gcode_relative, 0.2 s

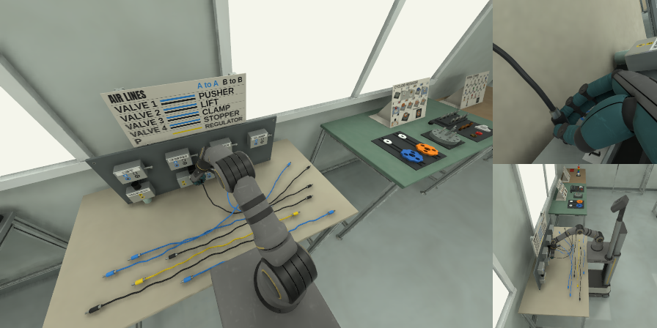R 593 132 82, 34 -21 -92, -6 97 -24, 8, tips 16 29 104, 21 50 105, 9 48 106. Base. Camera 12 127 759, 64 -28 -72, -40 -92 0

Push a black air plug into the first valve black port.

G91 G1 X4.4 Y-1.0 Z0.8 A-0.1 B-0.2 C0.8 S0.0
M100 (middle) 0.3 -1.6 -1.3
